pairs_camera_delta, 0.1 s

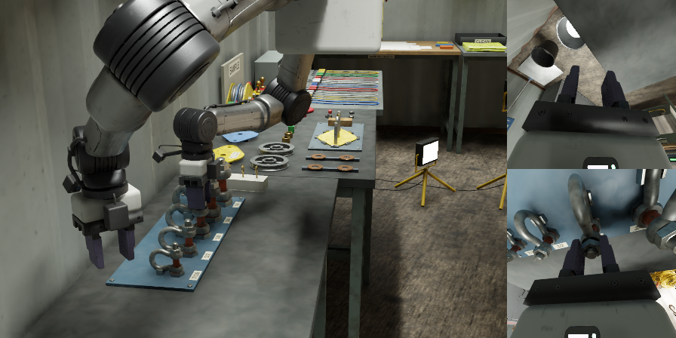R -122 70 1430, 2 95 32, 27 -31 91, 27. L -223 133 1001, 2 95 31, 83 -19 52, 38. Base. Camera 597, -2 -95 -31

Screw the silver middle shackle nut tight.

R: position x=+0 y=+0 z=-1 rotation rx=+0.0 ry=+28.5 rz=+9.5 grip=-27 | L: position x=+0 y=+0 z=+0 | base forward=+0 left=+0 turn_left=+0.0
